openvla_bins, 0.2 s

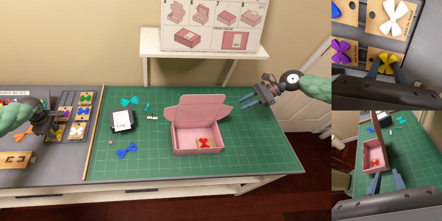R 368 -31 791, -76 45 48, -7 -78 62, 33. L -554 110 827, -7 59 80, 7 81 -59, 37. Base. Camera 796, 7 -59 -80

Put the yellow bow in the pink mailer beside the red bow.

128 128 128 128 128 128 75 128 128 127 128 128 127 85 128 128 128
